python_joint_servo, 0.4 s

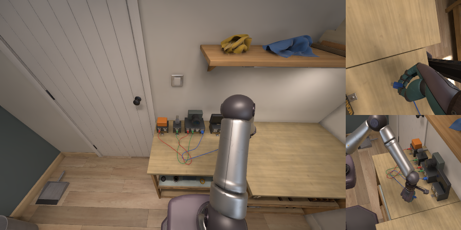R joints 11 50 -30 96 36 52 84, 480 -216 67, 45 47 -76, -66 -40 -63, 6, tips 15 35 124, 23 56 126, 6 55 125, -10 43 56, -22 42 51. Torso joints 690. Base. Camera 25 155 801, 73 2 -68, 3 -100 0
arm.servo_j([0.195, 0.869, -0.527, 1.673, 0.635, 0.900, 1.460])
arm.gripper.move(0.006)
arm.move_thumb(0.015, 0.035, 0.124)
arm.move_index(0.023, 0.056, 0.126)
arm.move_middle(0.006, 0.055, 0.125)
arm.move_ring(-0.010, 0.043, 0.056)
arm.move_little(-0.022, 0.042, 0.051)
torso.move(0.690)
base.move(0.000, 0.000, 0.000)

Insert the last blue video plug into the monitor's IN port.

arm.servo_j([0.484, 0.981, -0.322, 1.453, 0.750, 1.063, 1.108])
arm.gripper.move(0.000)
arm.move_thumb(0.017, 0.053, 0.118)
arm.move_index(0.022, 0.046, 0.123)
arm.move_middle(0.005, 0.048, 0.121)
arm.move_little(-0.021, 0.042, 0.051)
